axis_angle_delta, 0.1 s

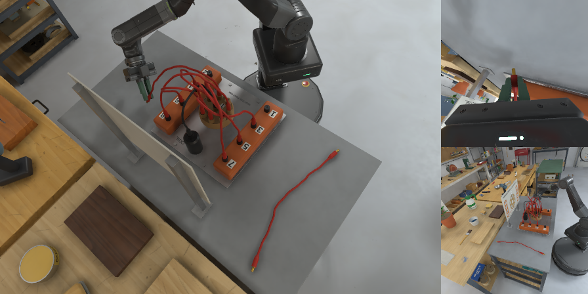R 259 -625 59, 72 5 -69, -46 78 -43, 13. Base. Camera 970 -370 981, -43 -2 -90, 17 98 -10

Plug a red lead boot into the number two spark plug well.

position: -0.1 0.4 0.1; rotation: 1.00 -0.02 0.02 0.4; gripper: 0.0
